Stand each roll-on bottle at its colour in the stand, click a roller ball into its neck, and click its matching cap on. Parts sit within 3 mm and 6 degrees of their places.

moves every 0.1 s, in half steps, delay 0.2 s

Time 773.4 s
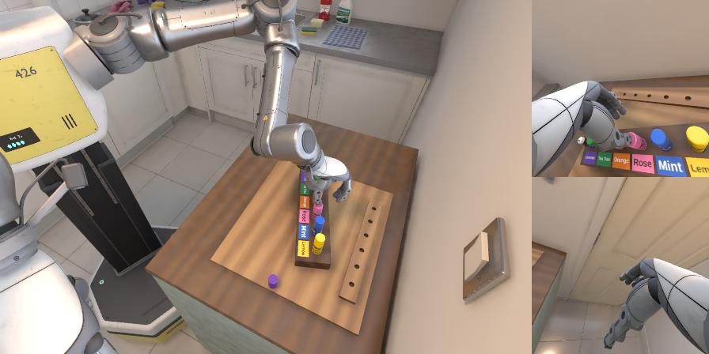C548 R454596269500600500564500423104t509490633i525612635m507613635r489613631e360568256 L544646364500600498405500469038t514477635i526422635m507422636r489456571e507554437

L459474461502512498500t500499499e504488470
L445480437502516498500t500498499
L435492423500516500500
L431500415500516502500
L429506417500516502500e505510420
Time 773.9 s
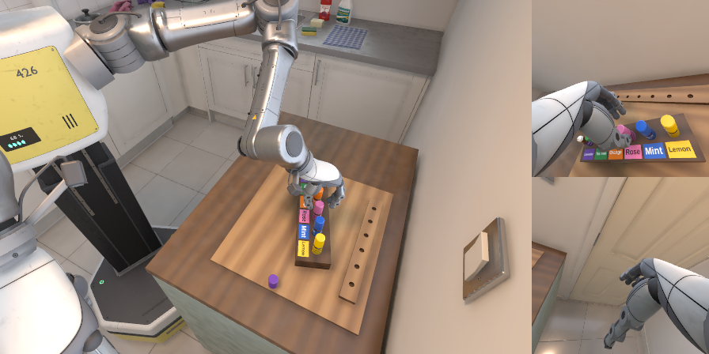C548 R454595269500600500564500423104t509490633i525612635m507613635r489613631e359568256 L535642354502600499402502478038t514477634i526422635m507422636r489456571e507553432

L429510417500518500500
L429516419500516500500
L431526421500516500500
L435534425500516502500e493534418
L443544435500514502500e491536426
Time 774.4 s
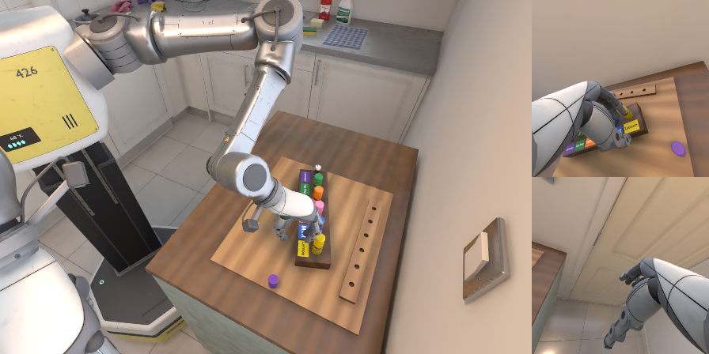C548 R454595269500600500564500423104t509490633i525612635m507613635r489613631e360568256 L516646330501600499400501494038t514477634i526422635m507422636r489456571e508558408

L453550449500512500500e489536434
L470548468500510500500
L484538482498508500500
L492526494
L496514500
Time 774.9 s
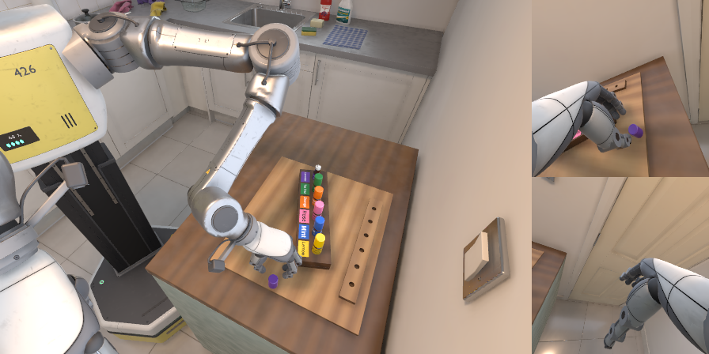C548 R454595269500600500564500423104t509490633i525612635m507613635r489613631e360567256 L506657318500600500400500504038t514477634i526422635m507422636r489456571e506565395

L498504502500500500500
hold
hold
hold
L500510502t500498500i500502500m500502500
L502522504t501494500i500505500m500506500
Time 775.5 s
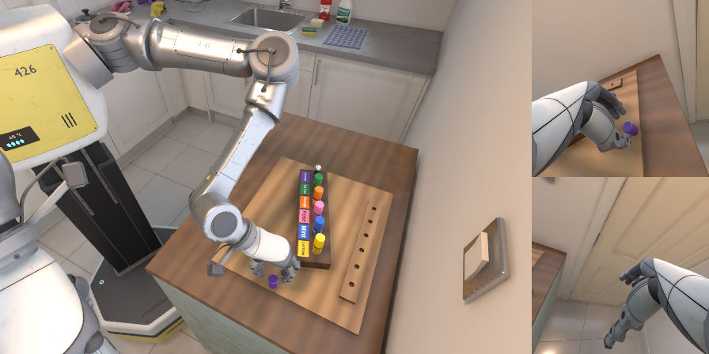C548 R454595269500600500564500423104t509490633i525612635m507613635r489613631e360567256 L506660318500600500400500505038t514477634i526422635m507422636r489456571e506568394

L500530504i500505500
L498530502t501495500i500505500m500506500
L498522502t501495500i500505500m500506500
L498512500i500505500m500506500
L498504502t501496500i500505500m500506500
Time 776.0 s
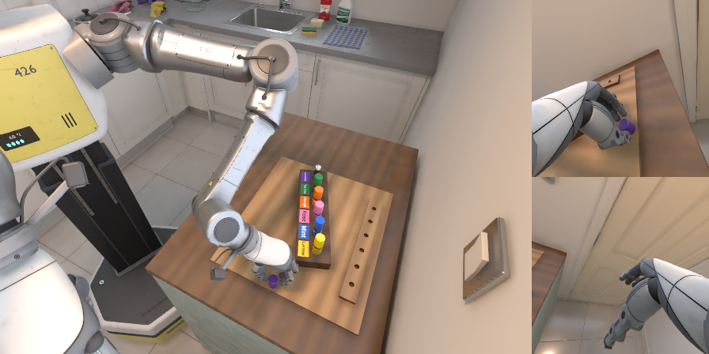C548 R454595269500600500564500423104t509490633i525612635m507613635r489613631e360567256 L506667318500600500400500505025t515470634i526429635m507430636r489456571e505573394

Lt500498500i500505500m500506500
Lt500497499i500501499m500502499
Lt501490497i499503498m500503497r500500499
L498500500t502484495i499505498m499505497r500500497
Lt502483495i499507498m499507497
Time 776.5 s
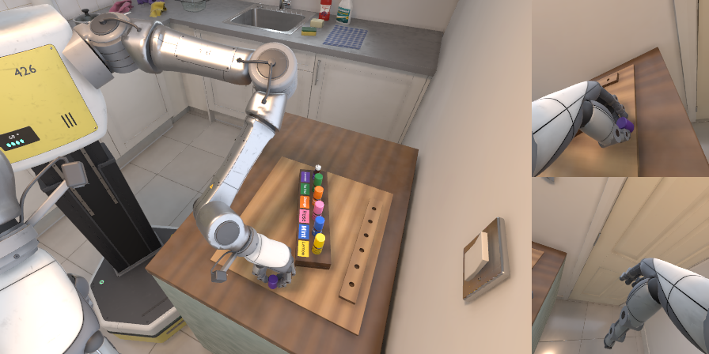C548 R454595269500600500564500423104t509490633i525612635m507613635r489613631e360567256 L506667318500600500400500505018t515469635i526433636m507435636r489456571e505573394

Lt501485496i499508498r500500497
Lt501486496r500500497
L498492502t501486496r500500497
L500482506t501486496r500500497e500484496
L508462524t501486496r500499497
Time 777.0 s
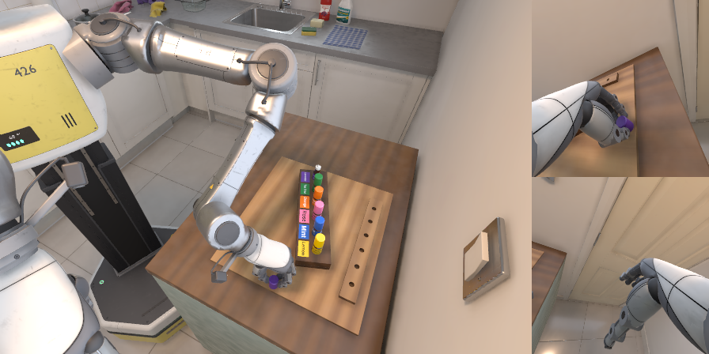C548 R454595269500600500564500423104t509490633i525612635m507613635r489613631e360567256 L506668318500600500400500505015t516465634i526432635m506436635r489456567e505573394

L519444548500502500500t501486496r500499497
L527442574t501486496
L535446589500502500500t501486496r500499498
L539452597500502498500t500486496e508454602
L539456597t500486496r500499499
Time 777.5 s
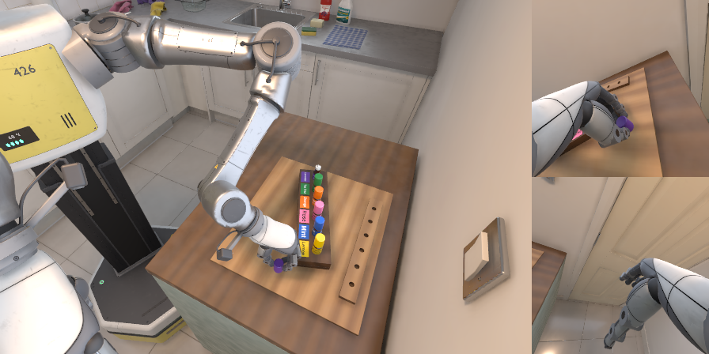C548 R454595269500600500564500423104t509490633i525612635m507613635r489613631e359567256 L510658327500600500400500506015t516465634i526433635m506436635r489455562e508565405

L539460597502502500500t500486496r500499499
L539464599t500486496
L540466601500502500500t500486496
L542468601500504500500t500486496e472468602
L542470601t500486496e465468597
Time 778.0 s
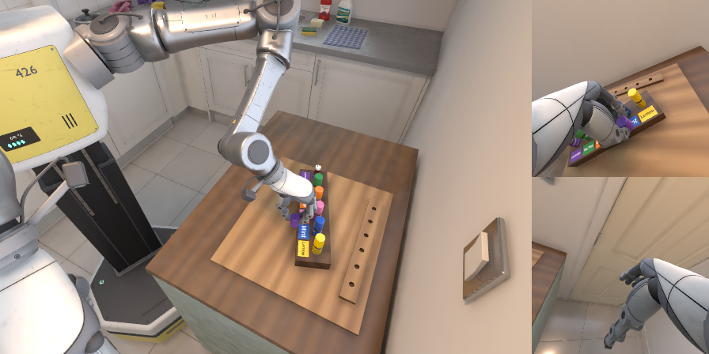C548 R454595269500600500564500423104t509490633i525612635m507613635r489613631e360568256 L521647353501600500400501508015t516466634i526433635m506436635r489454560e507555434

L542474601t500486496e461474593
L542478601500502498500t500486496e457478589
L542482603t500486496
L539488599t500486496i498509497
L535496589502502500500t500486496
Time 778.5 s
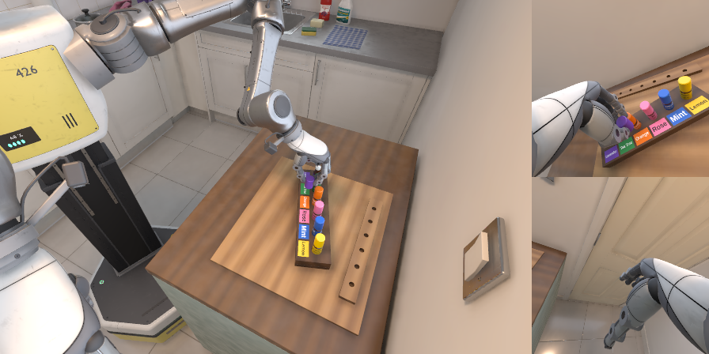C548 R454595269500600500564500423104t509490633i525612635m507613635r489613631e359568256 L533640380501600499401501510015t516466634i526433635m506436635r489454560e497547461

L527506568t500486496m500505498
L517514546500502498500t500486496
L506514522t500486496
L500508508t500486496
L498502502t500486496
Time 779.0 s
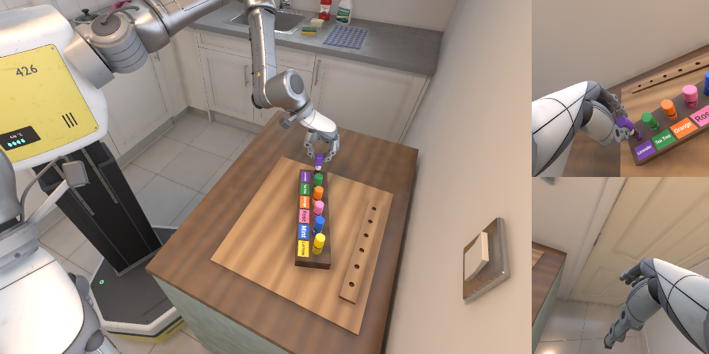C548 R454595269500600500564500423104t509490633i525612635m507613635r489613631e359568256 L542641400502600500401502512015t516466634i526433635m506436635r489454560e488544475

Lt499486496
L496498500t499486496
Lt499486495
Lt499486495
Lt499486495
L498500502498500502500t499486496
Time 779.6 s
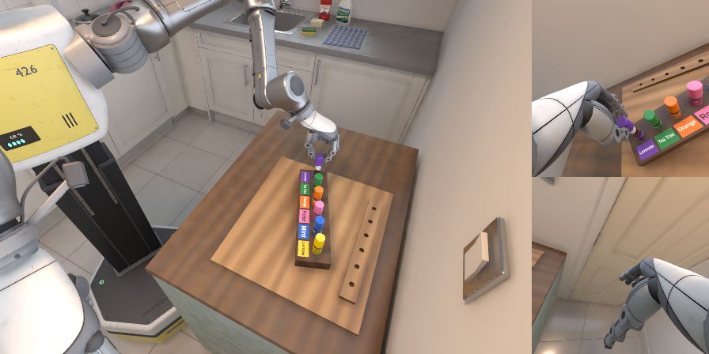C548 R454595269500600500564500423104t509490633i525612635m507613635r489613631e359568256 L542642401502600500401502512015t516466634i526433635m506436635r489454560e488544475

L498506504496500502500t499486496
L498512504494500502500t499486496
L496518502496500500500t499486496
L496524502t499486496
L496526500t499486496
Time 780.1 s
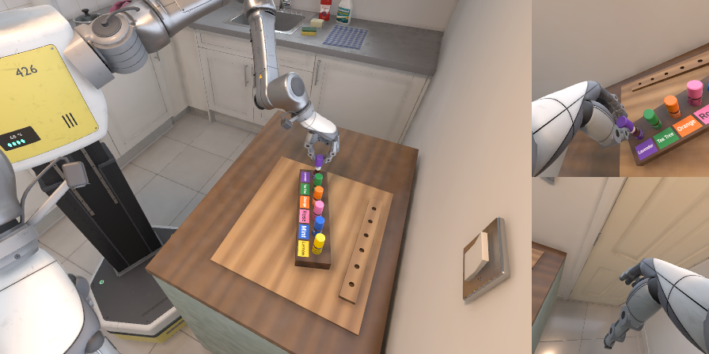C548 R454595269500600500564500423104t509490633i525612635m507613635r489613631e359568256 L542644402501600497401501512015t516466634i526433635m506436635r489454560e488544476

L498522500t499486496
L498514500t499486496
L498508500t498486496
L496502500t498486496
Lt498486496
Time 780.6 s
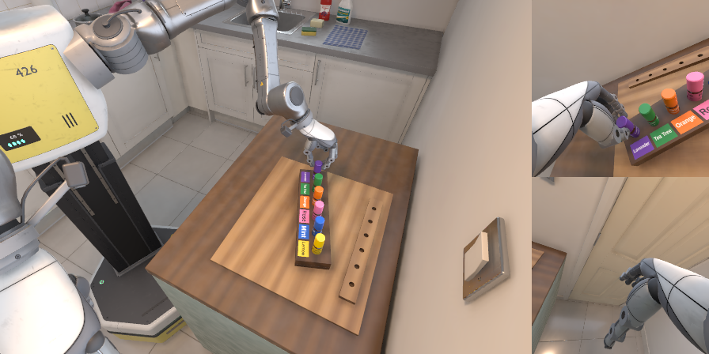C548 R454595269500600500564500423104t509490633i525612635m507613635r489613631e359568256 L542650402501600497401501512015t516466634i526433635m506436635r489454560e490546473

Lt498486496
Lt498486496
Lt499493498i499504499m500502499
L496496500t500500499i500501500m500501500
L496494500t500501500i500499500m500499500
hold
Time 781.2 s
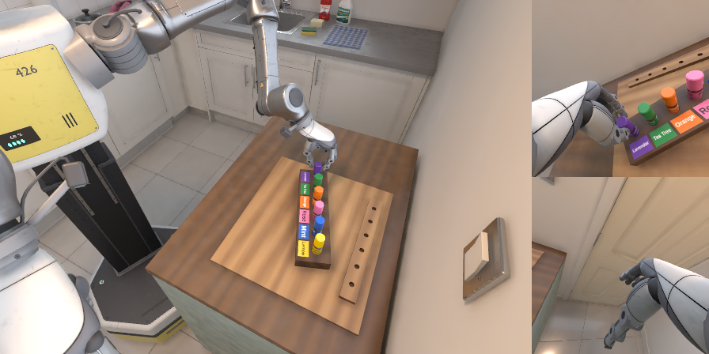C548 R454595269500600500564500423104t509490633i525612635m507613635r489613631e359568256 L542651402501600497401501512016t516466634i526433635m506436635r489454560e490547473

L498492500t500500501i500499500m500499500
L498484500t500501500i500499500m500498500
L502474498502500498500t499504500i500495500m500494500r500500501
L510472498504500496500t499508500i500492500m500489500r500502505
L518476496i500493500r500503507
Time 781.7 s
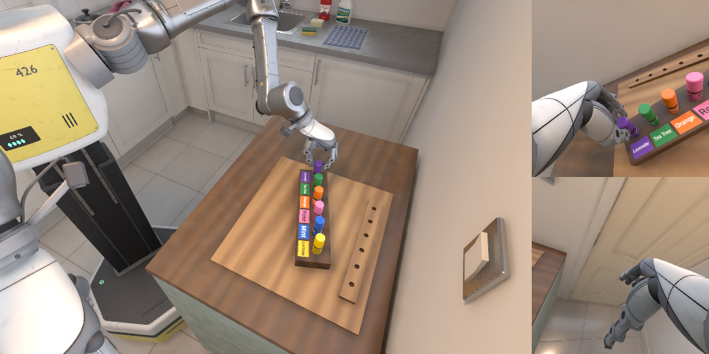C548 R454595269500600500564500423104t509490633i525612635m507613635r489613631e359568256 L542649402501600497401501512020t515469634i526431635m506434635r489454560e490546474

L526484494502500498500m500494500r500503507
L524492494502500498500t500501500r500501506
L516500496502500498500i500499500
L508508498
L500518502r500500501
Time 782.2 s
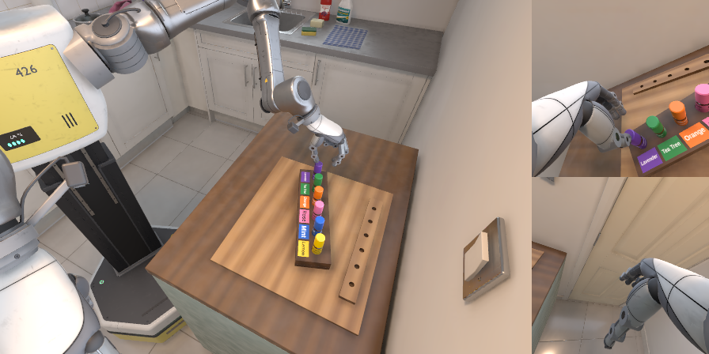C548 R454595269500600500564500423104t509490633i525612635m507613635r489613631e359568256 L548645400503600499401503512037t514476634i526423635m507423635r489457569e490546473

L498526506
L498534508
L500536508
L502536508
hold
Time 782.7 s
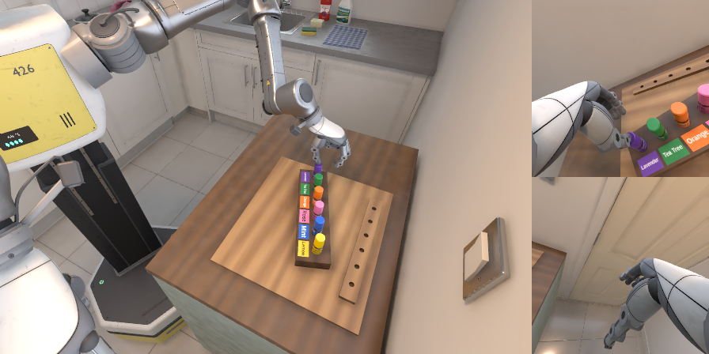C548 R453595269500600500564500423104t509490633i525612635m507613635r489613631e360568256 L549646400503600499401503512037t514476633i526422635m507422635r489457571e492547471

Lt499503502
hold
hold
Lt499503502
Le508524496
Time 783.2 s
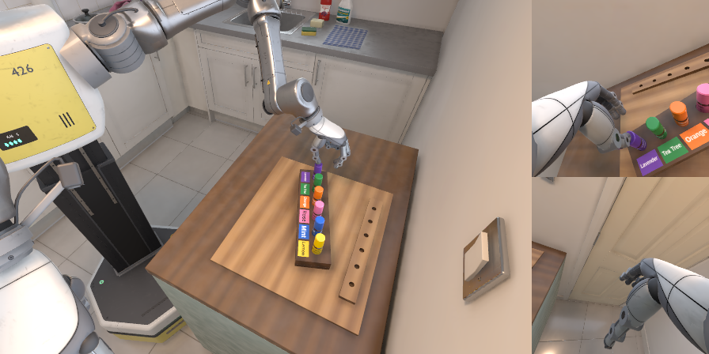C548 R453595268500600500564500423104t509490633i525612635m507613635r489613631e360568256 L548646400501600499401501513036t514475633i526422635m507422635r489457571e492547471

hold
L502536508t499503502e506532504
Le508532500
Le506532502
Le506534502
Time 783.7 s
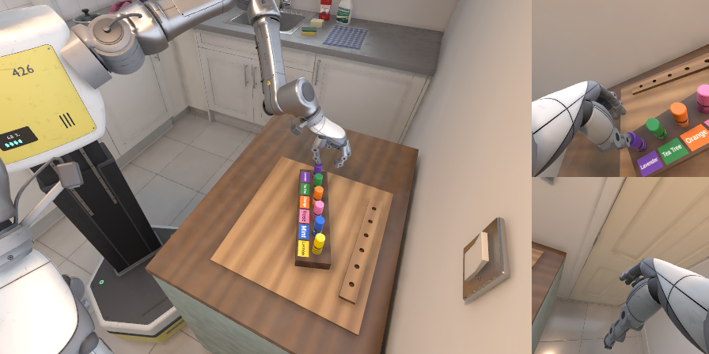C548 R453595268500600500564500423104t509490633i525612635m507613635r489613631e360568256 L549646400501600499401501513038t514476634i526422635m507422635r489457571e491549472

Lt499503501
Le506536502
Le504542508
Le502542510
Le502546510
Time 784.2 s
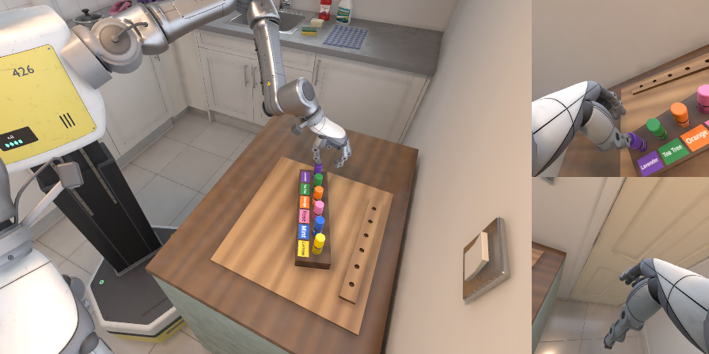C548 R453595268500600500564500423104t509490633i525612635m507613635r489613631e360568256 L549646400501600499401501513038t514477634i526422635m507422635r489457571e491552474

Le500550514
Le500554512
Le498560514
Le496568516
Le492576522
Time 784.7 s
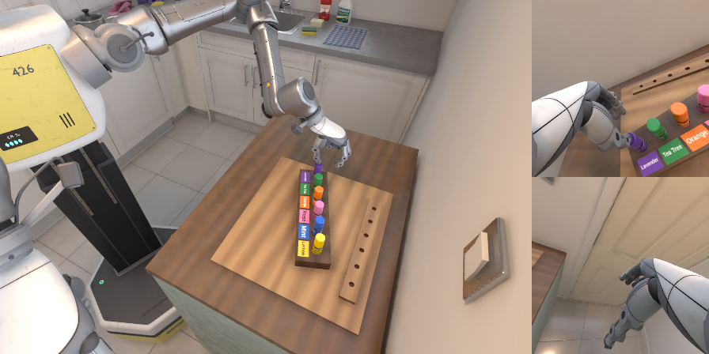C548 R453595269500600500564500423104t509490633i525612635m507613635r489613631e360568256 L549646400501600499401501513038t514477634i526422635m507422635r489457571e490557477

Le490584522
Le488598522
Li500499500m500499500e482610522
L496524508t499507500i500496500m500496500e484582518
L492506504500500498500t498512500i500492500m500492500e492536508
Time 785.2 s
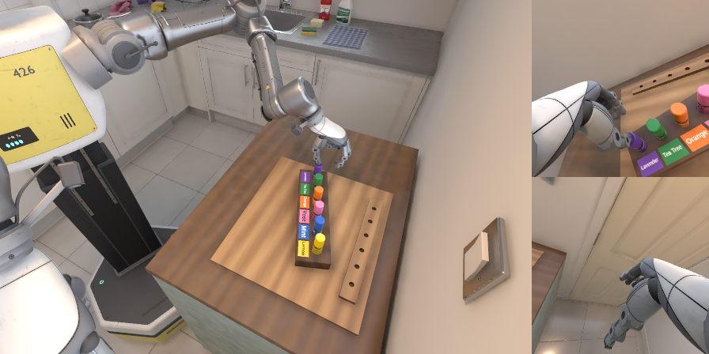C548 R453595269500600500564500423104t509490633i525612635m507613635r489613631e360568256 L549646400501600499401501513038t514477634i526422635m507422635r489457571e488568482

L492494500t497517500i500490500m500490500e498504502
L494484500t497519499i500489500m500489500e500496500
L486466500t498514499i500489500m500489500e500478502
L476450498t499507499i500489500m500489500
L456440493t499504500i500490500m500489500
